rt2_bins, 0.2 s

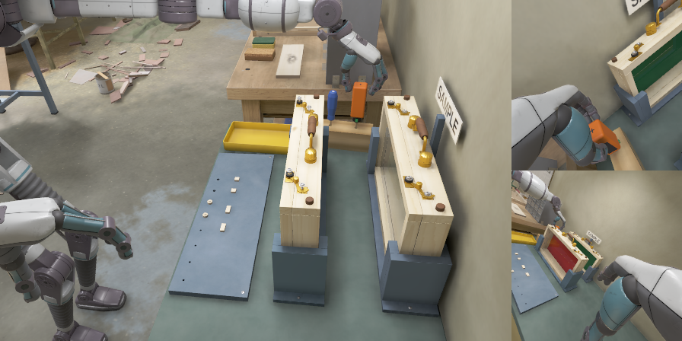R 620 -516 347, 25 15 -96, 84 46 29, 119, tips 21 -14 152, 30 130 154, 6 130 155. L 1065 332 201, -1 0 -100, -99 14 1, 50, tips 21 -24 153, 30 -94 154, 6 -95 154. Base. Camera 954 -828 783, -16 77 -62, 99 15 -6

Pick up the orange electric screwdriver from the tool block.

0 128 128 128 128 128 128 0 128 128 128 128 128 128 128 128 128 128 128 122 128 128 128 136 128 128 128 128 128 128 128 128 128 128 128 128
